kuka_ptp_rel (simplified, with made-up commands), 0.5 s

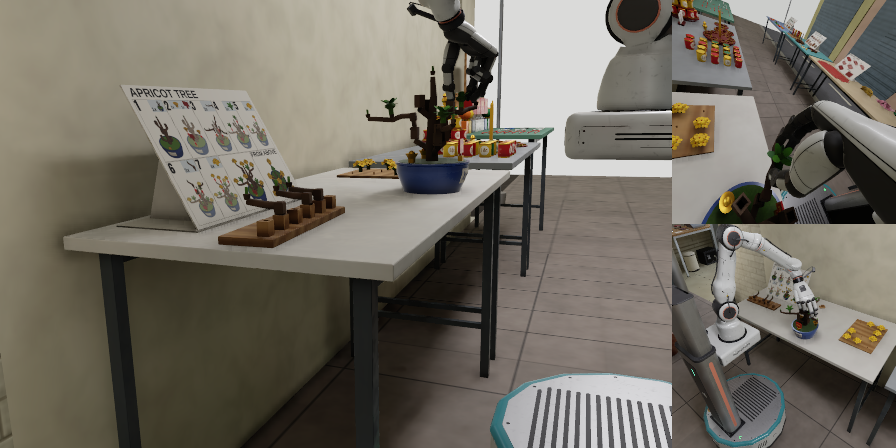R joints 18 11 118 -67 77 118, 459 -293 985, 14 -16 -98, -62 -78 3, 44, tips 22 33 176, 34 99 178, 8 98 178, -15 61 79, -31 59 72. Torso joints 526. Base. Camera 152 1264 945, 39 -90 -19, -92 -40 -2

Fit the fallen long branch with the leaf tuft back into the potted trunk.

PTP_REL {A1 -0.18, A2 0.63, A3 0.46, A4 -0.28, A5 -0.73, A6 1.38}
GRIP(29.6)
